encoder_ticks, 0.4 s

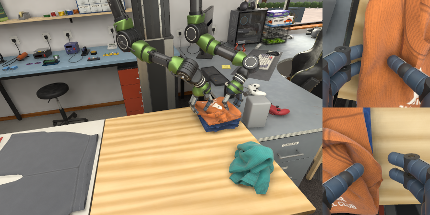R joints -45 11 69 35 -56 118, 384 161 93, 0 -1 -100, 6 -100 1, 30, tips 0 -24 145, 12 23 146, -12 24 146. L joints 36 -5 82 39 -95 64, 365 335 65, 2 -6 -100, 23 -97 6, 26, tips 0 23 146, 12 -21 147, -12 -21 146. Torso joints 836. Base. Camera 1134 -121 632, -83 9 -55, 15 99 -7
1531,2169,2832,2444,1414,3394,30,0,-24,145,12,23,146,-12,24,146,2461,1989,2977,2497,966,2773,26,0,23,146,12,-21,147,-12,-21,146,836,0,0,2048

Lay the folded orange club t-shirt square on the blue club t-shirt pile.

1546,2149,2869,2443,1392,3391,31,0,-24,145,12,23,146,-12,23,146,2461,1990,2976,2496,967,2773,26,0,22,146,12,-21,147,-12,-21,146,836,0,0,2048
